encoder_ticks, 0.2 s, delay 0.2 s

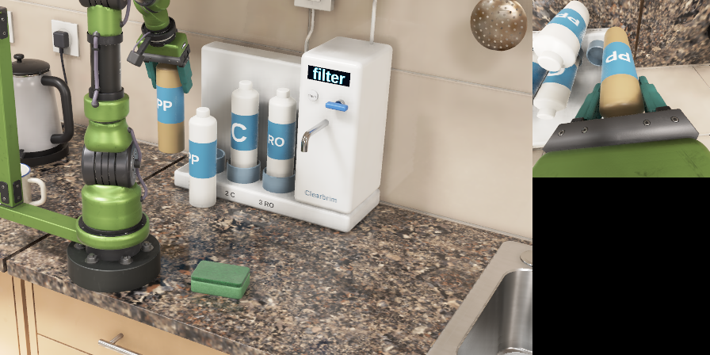R joints -26 -6 -4 117 -22 54 2, 364 120 243, 40 6 -91, -16 99 0, 61. Camera -1132 -922 831, 81 43 -40, 49 -87 3
1756,1983,1998,3375,1802,2658,2070,61

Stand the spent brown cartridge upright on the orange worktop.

1732,1966,2062,3516,1790,2532,2228,51
